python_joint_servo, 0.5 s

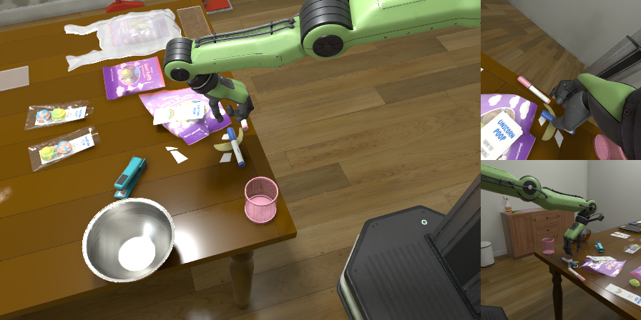R joints 65 19 12 -110 161, 534 -381 82, 6 4 -100, -100 3 -6, 29, tips 15 25 124, 24 69 126, 6 69 125, -10 40 66. Torso joints 632. Camera 694 285 844, -16 -57 -81, -96 28 -1
arm.servo_j([1.130, 0.339, 0.206, -1.928, 2.804])
arm.gripper.move(0.029)
arm.move_thumb(0.015, 0.025, 0.124)
arm.move_index(0.024, 0.069, 0.126)
arm.move_middle(0.006, 0.069, 0.125)
arm.move_ring(-0.010, 0.040, 0.066)
torso.move(0.632)

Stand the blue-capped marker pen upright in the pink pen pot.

arm.servo_j([1.128, 0.340, 0.214, -1.936, 2.803])
arm.move_thumb(0.015, 0.025, 0.125)
arm.move_index(0.024, 0.069, 0.125)
arm.move_middle(0.006, 0.068, 0.125)
torso.move(0.621)
